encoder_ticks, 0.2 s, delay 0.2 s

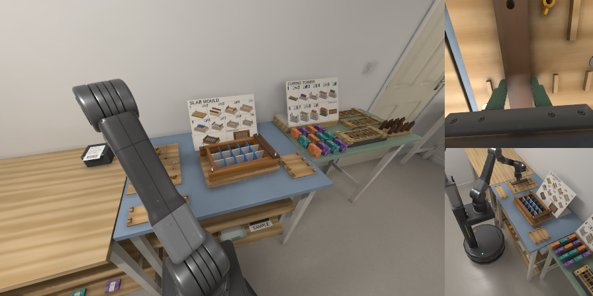R joints -28 49 73 -3 58 29, 602 198 880, 2 -4 -100, 0 -100 4, 39. Torso joints 437. Base. Camera -85 -21 1491, 76 -21 -62, -26 -97 0
1734,2607,2883,2010,2703,2381,39,437,0,0,2048

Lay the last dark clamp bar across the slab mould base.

1734,2599,2879,2012,2717,2380,30,437,0,0,2048
